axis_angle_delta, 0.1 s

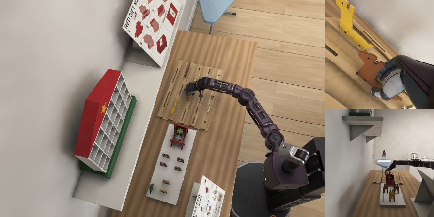R 515 -588 46, -1 0 -100, 95 -32 -1, 23, tips 12 21 104, 18 57 106, 3 57 105, -10 58 103, -23 59 92. Base. Camera 577 332 1794, 7 -42 -90, -100 1 -8

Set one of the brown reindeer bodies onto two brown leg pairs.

position: 0.0 0.0 -0.6; thumb: 0.0 0.0 0.0; index: 0.0 0.0 0.0; middle: 0.0 0.0 0.0; ring: 0.0 0.1 0.0; little: 0.0 0.1 0.0
base: 0.0 0.0 0.0
